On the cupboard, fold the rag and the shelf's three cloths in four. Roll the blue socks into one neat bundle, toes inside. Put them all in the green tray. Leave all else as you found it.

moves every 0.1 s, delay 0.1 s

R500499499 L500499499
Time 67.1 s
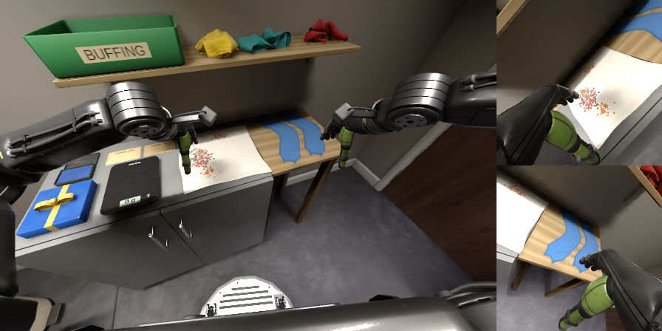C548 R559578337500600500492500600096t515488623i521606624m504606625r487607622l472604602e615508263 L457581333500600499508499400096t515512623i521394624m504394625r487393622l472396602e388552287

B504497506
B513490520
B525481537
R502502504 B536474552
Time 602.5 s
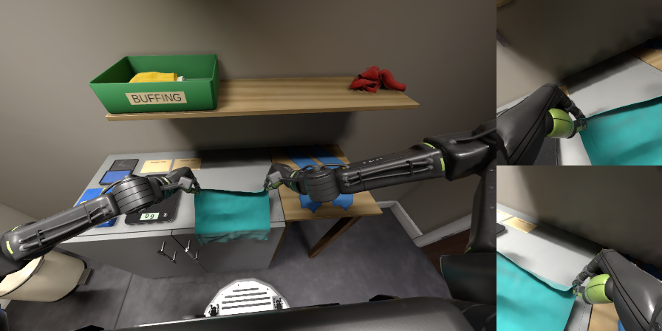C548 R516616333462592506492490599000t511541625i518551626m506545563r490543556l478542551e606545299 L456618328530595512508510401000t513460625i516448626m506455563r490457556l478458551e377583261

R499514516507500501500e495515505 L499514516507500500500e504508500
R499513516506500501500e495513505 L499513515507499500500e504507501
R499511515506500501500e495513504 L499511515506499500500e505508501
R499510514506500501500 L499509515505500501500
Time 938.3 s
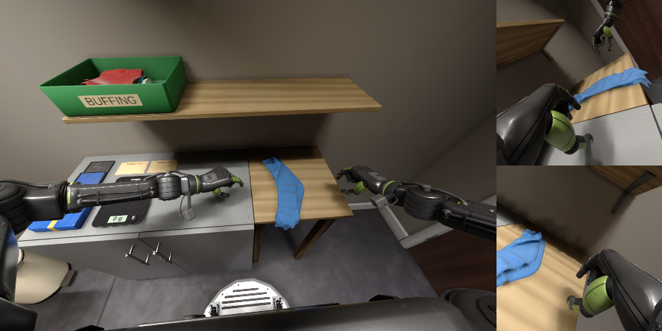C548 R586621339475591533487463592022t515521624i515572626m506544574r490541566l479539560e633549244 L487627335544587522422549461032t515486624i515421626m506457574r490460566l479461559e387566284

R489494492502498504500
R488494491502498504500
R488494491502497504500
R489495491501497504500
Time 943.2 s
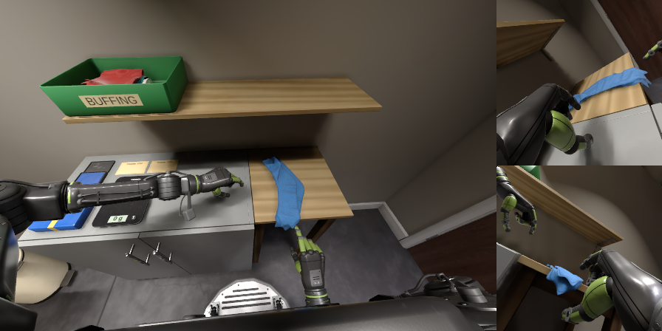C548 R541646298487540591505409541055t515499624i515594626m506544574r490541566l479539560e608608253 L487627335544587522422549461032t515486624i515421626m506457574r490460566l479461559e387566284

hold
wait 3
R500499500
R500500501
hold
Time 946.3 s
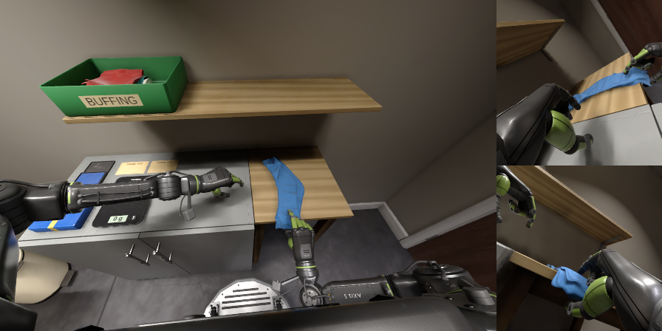C548 R539646316488539591506409540035t515513625i515582626m506544574r490540566l479539560e606608259 L488627335544587522422549461032t515486624i515421626m506457574r490460566l479461559e387566284

R500497498t500503500i500495500
R500497498t500504500i500495500
R500497498t500504500i500495500e501499504
Rt500504500i500494500
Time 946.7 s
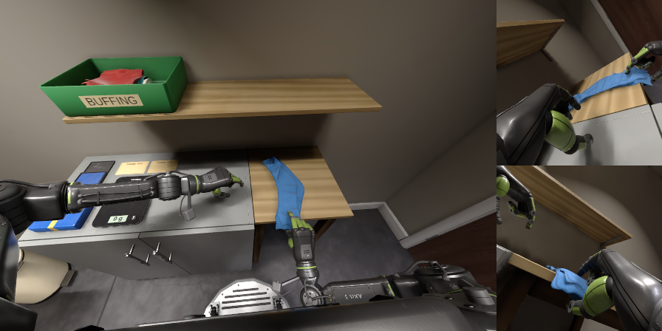C548 R538645315488539591506409540028t515517625i515577626m506544574r490540566l479539560e607608259 L488627335544587522422549461032t515486624i515421626m506457574r490460566l479461559e387566284

R500498498t500504500
R500497498t500504500i500494500
R500497498t500504500
R499498498t500505500i500495500
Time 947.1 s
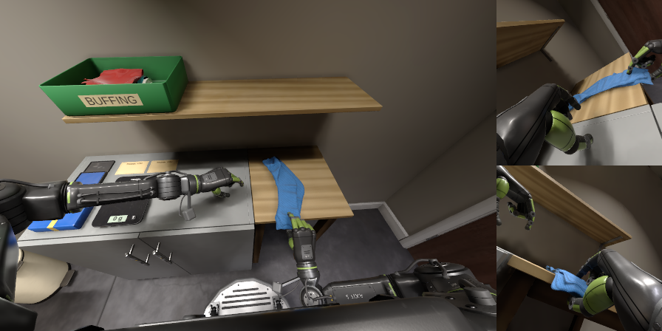C548 R539644315488539591506409540020t515521625i515570626m506544574r490540566l479539560e607607260 L488627335544587522422549461032t515486624i515421626m506457574r490460566l479461559e387565284

R499498498t500505500
R500497498t500502499i500495499
R500497497t500506499i500491498m500500499r500500499l500500499
Rt501508498i501490497m501500497r500500497l500500497
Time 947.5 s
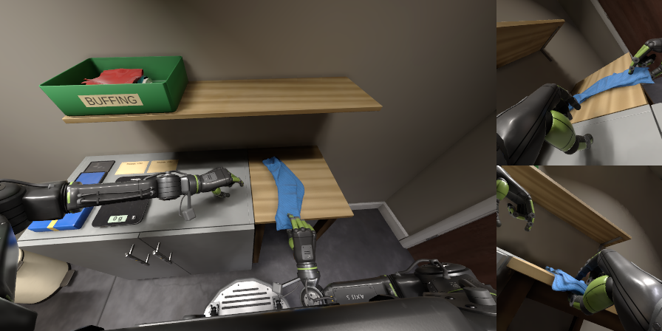C548 R538643314488539591506409540013t515526624i516565625m506544574r490540566l479539560e607607260 L487627335544587522422549461032t515486624i515421626m506457574r490460566l479461559e387566284

Rt501508499i501492498
R500499499t499501501i499503501m500500502r500500501l500500501
Rt499497501
R500499499t500502500i500498500m500500501r500501501l500500501
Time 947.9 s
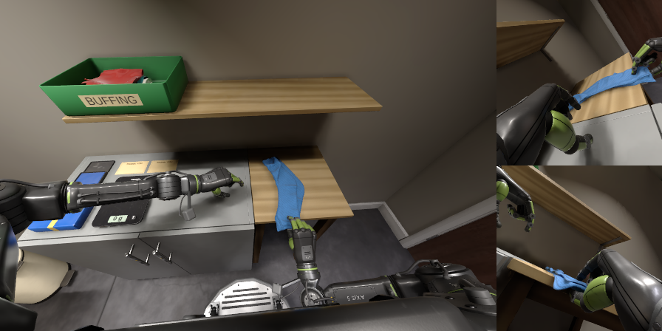C548 R538643314488539591506409540004t515532624i516560625m506543573r490540565l479539558e607607259 L487627335544587522422549461032t515486624i515421626m506457574r490460566l479461559e387566284

Rt501509498i502490498m500500497r500500497l501500497
Rt501510497i502490497r500500497
Rt500498501i499505501m500500502r500500502l500500502
R500499500t499495502i498508502m500500502r500500502l500500502
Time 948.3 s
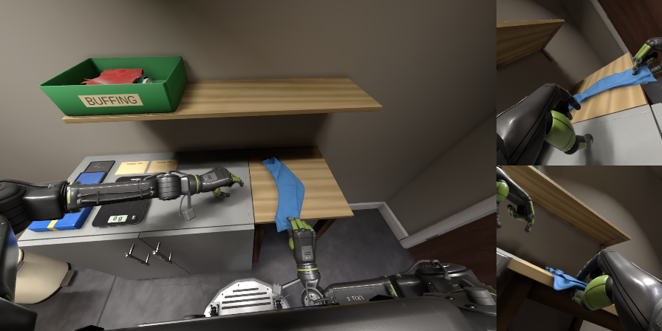C548 R538643313488539591506409540000t516536623i517556624m506543571r490540563l479539557e607607259 L487627335544587522422549461032t515486624i515421626m506457574r490460566l479461559e387566284

Rt499494502i498508502m500500502r500500502l500500502
Ri500503500r500500501
Rt500499500i500499500
R500498498t500507500i501494500
R500496497t500507500
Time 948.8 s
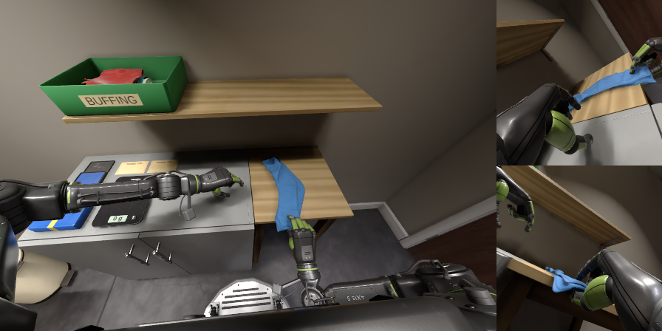C548 R538643314488539591506409540007t515531625i515563626m506543574r490540566l479539559e607607259 L488627335544587522422549461032t515486624i515421626m506457574r490460566l479461559e387566284

R500496496t500507500i501493500
Rt500506500i500494500
Rt500506499i500493499
Rt500508499i501492498
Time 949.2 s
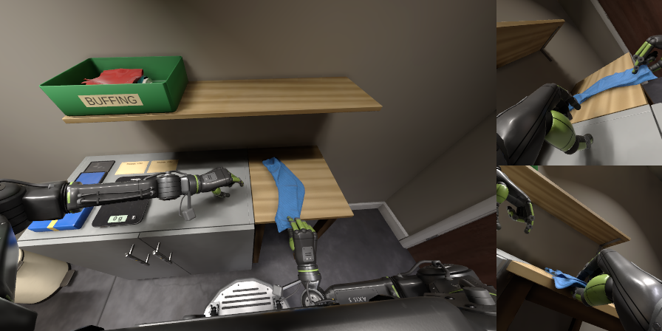C548 R538642313488539591506409540000t515538625i516556626m506543574r490540566l479539559e608607259 L488627335544587522422549461032t515486624i515421626m506457574r490460566l479461559e387566284

Ri501492498
Rt500505498i501494498
Rt501510496i502488496m500500499r500500499l500500499
Rt501516495i502484495m500500497r500500497l501500497
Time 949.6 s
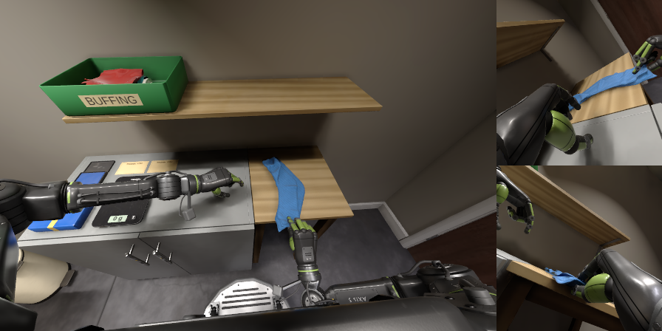C548 R538642313488539591506409540000t515539626i516555627m506543574r490540566l479539559e608607259 L488627335544587522422549461032t515486624i515421626m506457574r490460566l479461559e387566284

Rt501518494i502486495
Rm500500497r500500497l501501497
Rm500500497r500500497
Rm500500497l500500498
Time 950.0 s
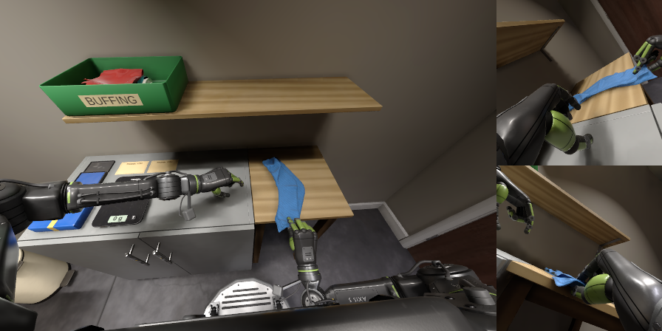C548 R538642313488539591506409540000t515539626i516554626m506544571r490540563l479539556e608607259 L488627335544587522422549461032t515486624i515421626m506457574r490460566l479461559e387566284

Rm500500497r500500497l500500498
R500500500m500500497l500500498 L500500499
Rm500500497r500501497l500501498e497495500 Le502498500
R500500499m500500497l500501498e495492500 Le503497500
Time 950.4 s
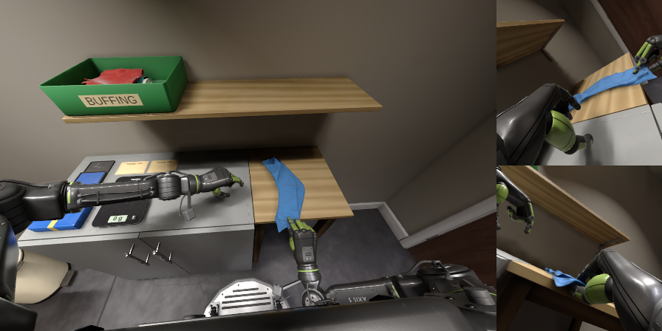C548 R538642313488539591506409540000t515539625i516554626m506544567r490540559l479540553e608607259 L487627335544587522422549461032t515486624i515421626m506457574r490460566l479461559e387566284

Re493491499 Le503497499
Rm500501498r500501499l500501499e493491499 Le503497499
Re492489499 Le504496499
Rr500501499e492489499 Le504496498
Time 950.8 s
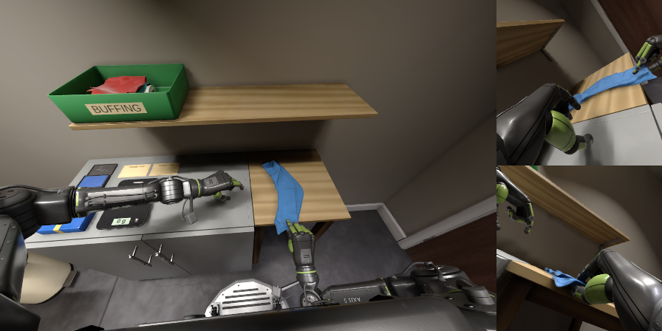C548 R538650313487539591506409540000t515539625i516554626m507544564r490541557l478541552e605611259 L487635335544587522422549461032t515486624i515421626m506457574r490460566l479461559e388572283

Rr499501499e493490498 Le504497498
Rr499502499e494492499 L500499499e503497499
R500499499e496494499 Le502497499
Re498496500
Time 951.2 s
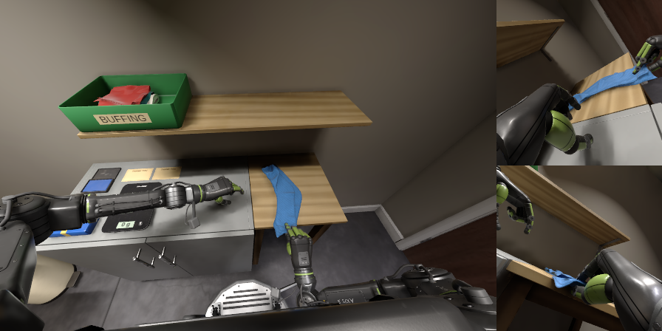C548 R536657309487539591506409540000t515539625i516554626m506545563r490542556l478542551e600614255 L485642331544587522422549460032t515486624i515421626m506457574r490460566l479461559e388577279

hold
hold
hold
hold
R500498500499500500500 L500498500
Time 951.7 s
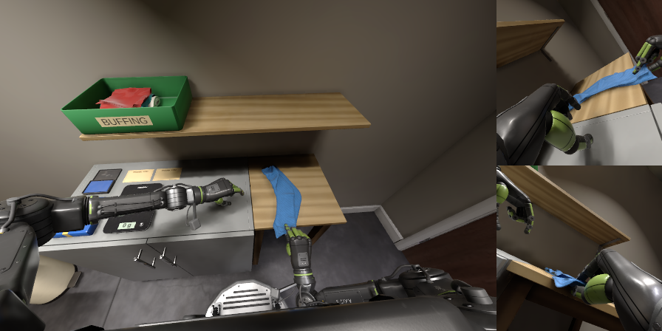C548 R541656311487539591506409540000t515539625i516554626m506545563r490543556l478542551e604612257 L490641332544587522422549460032t515486624i515421626m506457574r490460566l479461559e393576280

R500497499498500500500
R500496499497500500500
R500495499497500500500
R500494499496500501500
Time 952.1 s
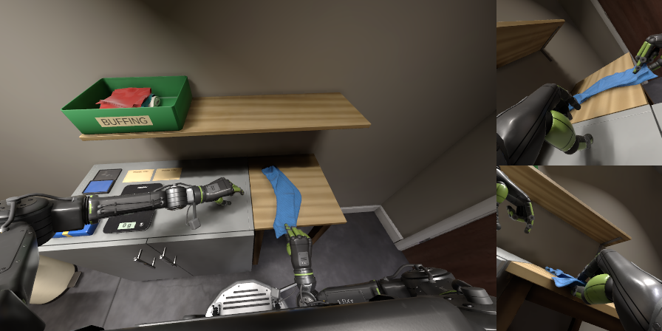C548 R541656311487542590506410543000t515539625i516554626m506545563r490543556l478542551e605611257 L490641332544587522422549460032t515486624i515421626m506457574r490460566l479461559e393576280

R500494499494500501500
R500494500494499500500
R500494500494500500500
R500494500493500501500
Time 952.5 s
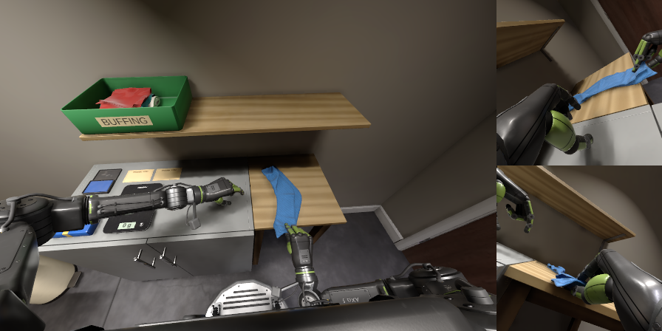C548 R541654311486549586506414550000t515539625i516554626m506545563r490543556l478542551e608609257 L490641332544587522422549460032t515486624i515421626m506457574r490460566l479461559e393576280

R499494500492500501500
R500494500491500501500
R500493501489500502500
R500493502488500502500
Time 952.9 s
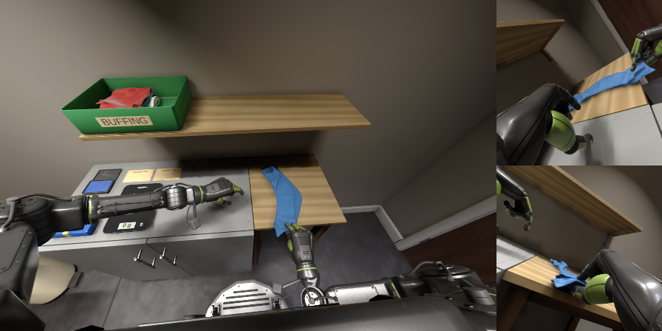C548 R540652311486558580507420559000t515539625i516554626m506545563r490543556l478542551e611605257 L490641332544587522422549460032t515486624i515421626m506457574r490460566l479461559e393576280

R500494503487500502500
R501494503486500502500
R501493503485500502500
R500493503484500502500
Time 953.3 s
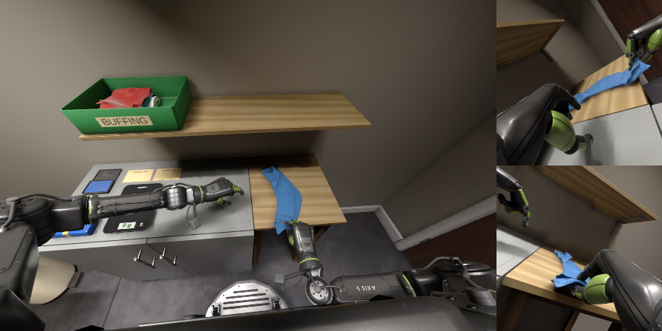C548 R540651312484572568510433573000t515539625i516554626m506545563r490543556l478542551e616600258 L490641332544587522422549460032t515486624i515421626m506457574r490460566l479461559e392576280

R500494503484500502500e507486510
R501495504484501502500
R500495504484500502500
R500495503484500502500
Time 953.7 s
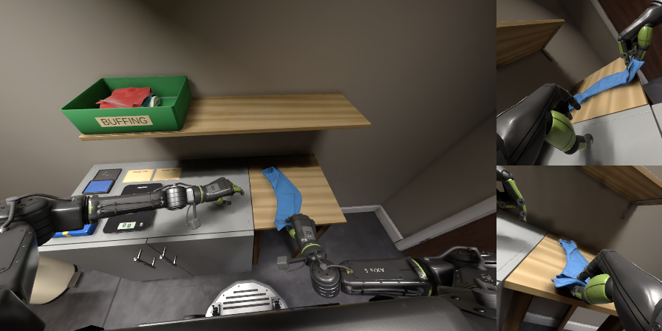C548 R541649313481587546512456589000t515539625i516554626m506545563r490543556l478542551e619594262 L490641332544587522422549460032t515486624i515421626m506457574r490460566l479461559e392576280

R501496503484500502500
R501498503485500501500
R500498503485500501500
R500498503486500502500
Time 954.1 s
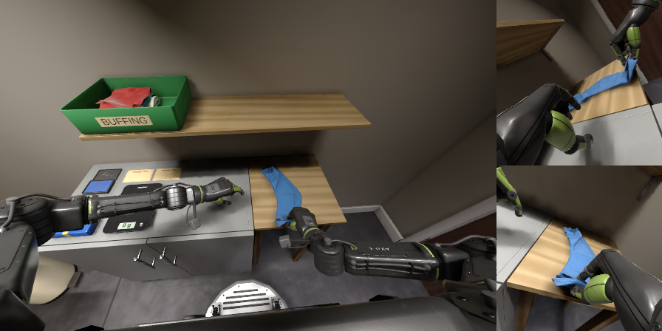C548 R541648314479595524513479597000t515539625i516554626m506545563r490543556l478542551e621589265 L490641332544587522422549460032t515486624i515421626m506457574r490460566l479461559e392576280

R501499503486500502500
R501500503485500501500
R501499503484500501500
R501499503484500502500
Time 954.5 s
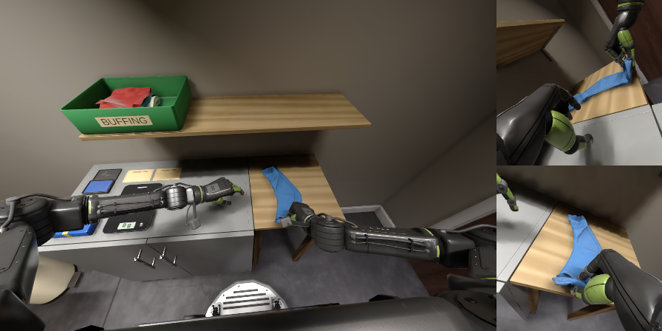C548 R541648315476597502514501599000t515539625i516554626m506545563r490543556l478542551e622584269 L490641332544587522422549460032t515486624i515421626m506457574r490460566l479461559e392576280

R501501504483500502500e498489513
R500501504483500502500e496490515
R501500503483500501500 L500499499
R501501503484500501500
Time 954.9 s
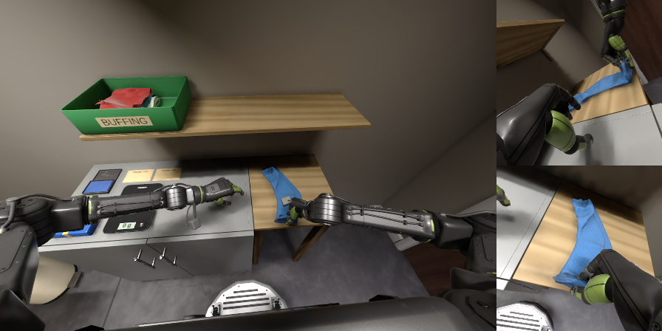C548 R541649316473594478513526596000t515539625i516554626m506545563r490543556l478542551e621580275 L490641332544587522422549460032t515486624i515421626m506457574r490460566l479461559e392576280

R501501503484500502500
R501501503484500502500
R501501503485500501500
R500501503486500501500
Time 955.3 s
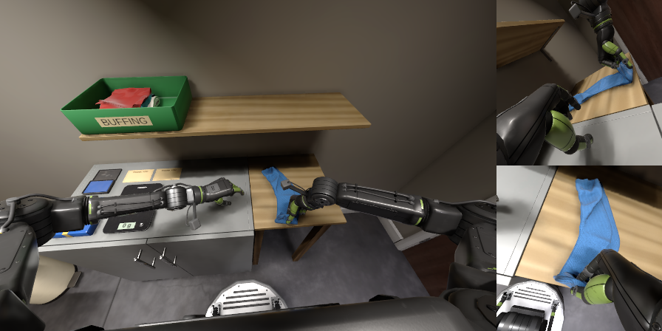C548 R541649316471586458512547587000t515539625i516554626m506545563r490543556l478542551e618579279 L490641332544587522422549460032t515486624i515421626m506457574r490460566l479461559e392576279

R500501502487500501500
R500501502489500501500
R500501501490500501500
R501501501492500501500
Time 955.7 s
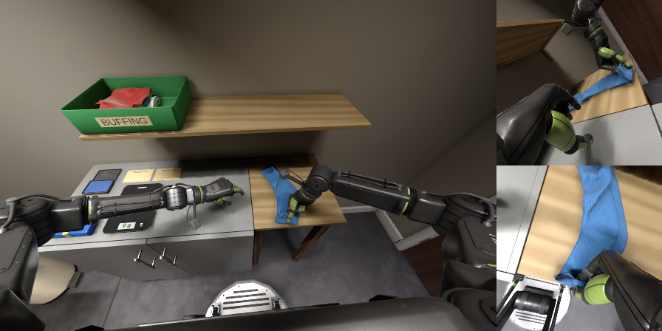C548 R541649317469573439511566574000t515539625i516554626m506545563r490543556l478542551e615580283 L490641332544587522422549460032t515486624i515421626m506457574r490460566l479461559e392576279

R501500501494500500500
R500500500496501500500
R499499500497500500500
R500499499
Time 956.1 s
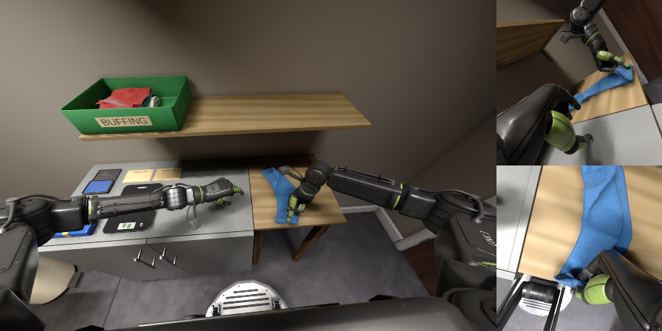C548 R542649317468567433511573568000t515539625i516554626m506545563r490543556l478542551e613581285 L490641332544587522422549460032t515486624i515421626m506457574r490460566l479461559e392576279

hold
hold
Lt501500500i500499500
Lt518491501i501487499m500500508r500500502
Lt544469492i503471495m498486535r500501517l500501507
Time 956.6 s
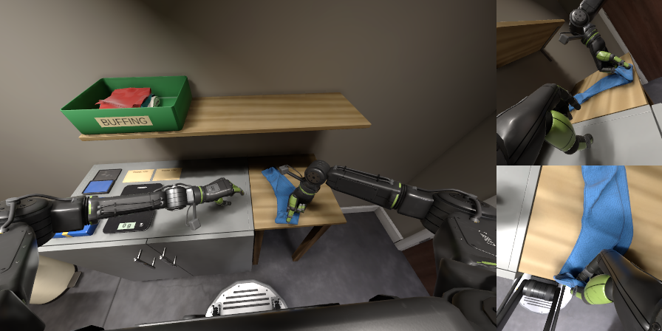C548 R542649317469565431510574566000t515539625i516554626m506545563r490543556l478542551e612581286 L490641332544587522422549460032t515486624i515421626m506457574r490460566l479461559e392576279

Lt551448475i506450482m497441549r496473548l496491531
Lt531435459i508454476m498399520r493420544l485453543
Lt496439456i508474483m500413492r493403512l478425520
Lt483462473i505491492r497428481l485431492
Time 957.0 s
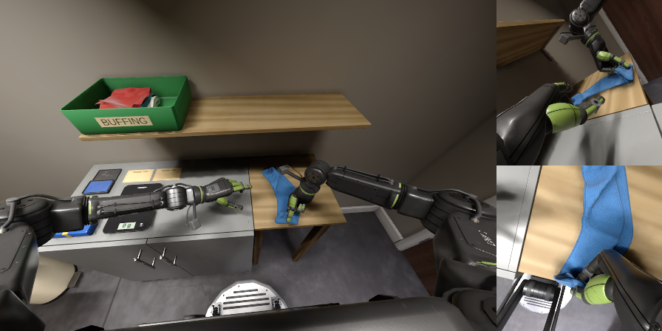C548 R542649317469566431510574566000t515539625i516554626m506545563r490543556l478542551e612581286 L490641332544587522422549460033t568446609i519377615m503419624r488448606l479457583e392576279

Lt492486488i502497497r499470481l494466485
Lt496500501i497511509m500508506r500494495l502490493
Lt498515510i491541524m500549519r501521514l503507505
Lt488529514i492574524m501590498r504574515l508541515
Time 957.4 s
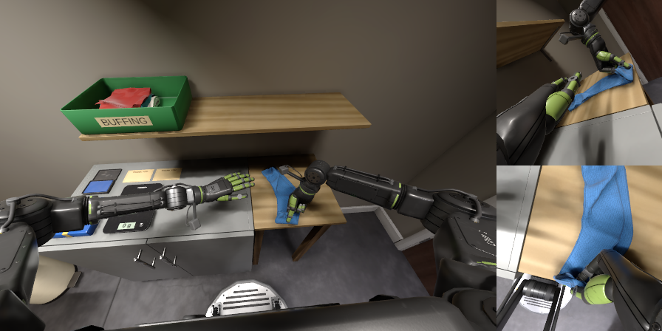C548 R542649317469566431510574566000t515539625i516554626m506545563r490543556l478542551e612581286 L490641332544587522422549460027t560398574i526361602m504352607r483358600l458381589e392576279

Lt477541507i496572511m502586465r507595478l515573495
Lt470541496i500548498m502548451r506568450l515565465
Lt478529495i501519496r503525458l504534461
Li500506498l504507478
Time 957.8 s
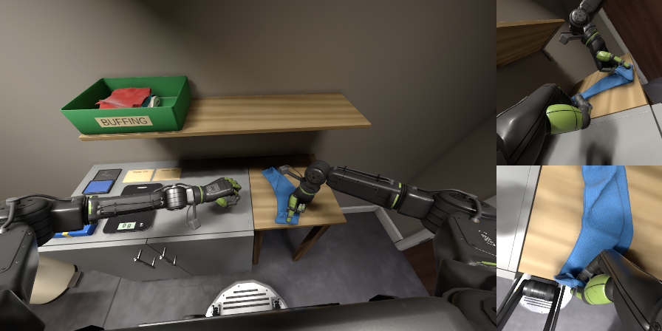C548 R542649317469566431510574566000t515539625i516554626m506545563r490543556l478542551e612581286 L490641332544587522422549460000t535440586i517445626m506455587r489457586l472455585e392576279

Lt496504498m500500496r500500494l503500494
L501499499500501500500t497502498i501504499l502500496
L503499497500502500500m500500499
R500500498499500500500 L506499495500503499500i500502500r500500499
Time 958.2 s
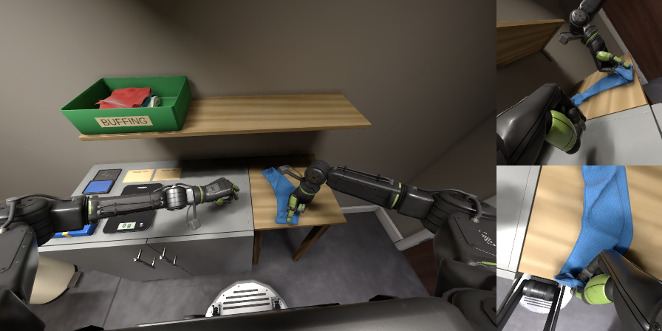C548 R542649317469566431510574566000t515539625i516554626m506545563r490543556l478542551e612581286 L490641332544587522422549461000t523454582i517451625m506456575r490460568l477462563e393576280

R499500496498500501500 L511499493501505498500t499501499i499499500
R499501495498500501500 L516499491501507497500e509504507
R500501495498501500500 L520499488501509496500e512503510
R499501494497501500500 L523499486501511496500e515502513
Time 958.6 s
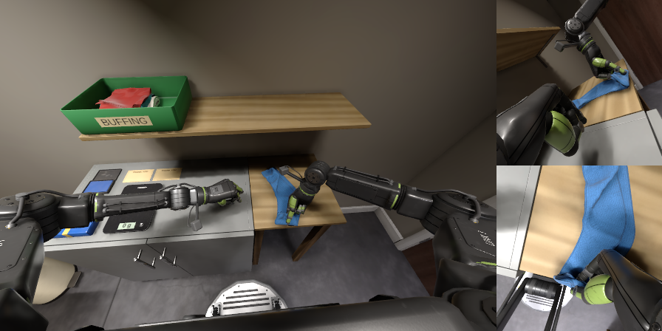C548 R541650316468564430510576564000t515539625i516554626m506545563r490543556l478542551e612581286 L495641329548586519421552467000t521456580i518454624m506457574r490460566l478462560e395576282

R499501494496500501500 L525499486501512495500i500498501e517500515
R499501494497500501500 L527499485501512495500e520501516
R499501494497500500500 L527499485501512495500e521503515
R499501494497500500500 L527499485501512495500
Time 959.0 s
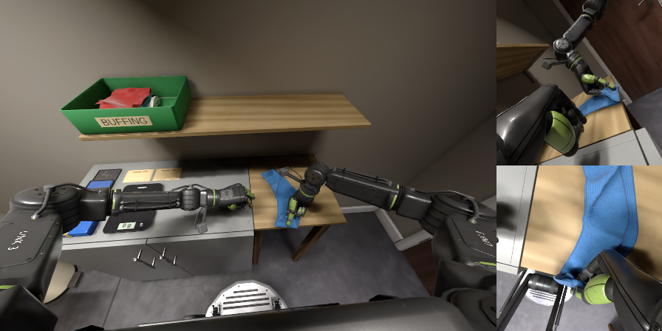C548 R541651314467560427510579561000t515539625i516554626m506545563r490543556l478542551e612582285 L506641323557581511421558482000t521456580i518453624m506457574r490460566l478462560e402577288

R499500494497500501500 L526499486501512495500
R499500495 L524498487501511496500
R499500497499500500500 L520499488501509497500
R499500498 L516499490501508497500
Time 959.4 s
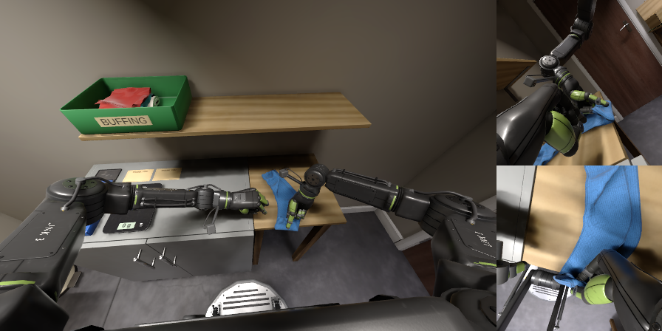C548 R541651312466557425509581557000t515539625i516554626m506545563r490543556l478542551e612583285 L518640317564577502423564497000t521456580i518453624m506457574r490460566l478462560e412578294

R499499498499500500500 L511499493500506497500
L507499496500503498500
L503499497
hold
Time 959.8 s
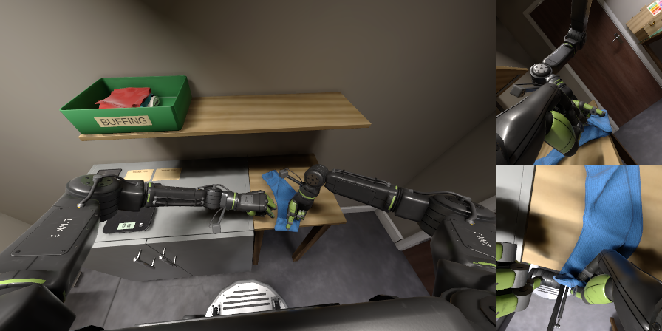C548 R541651311466556424509582556000t515539625i516554626m506545563r490543556l478542551e611583285 L524640314567574496426567504000t521456580i518453624m506457574r490460566l478462560e417579296

hold
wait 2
L500500498
L502501496
L505502494
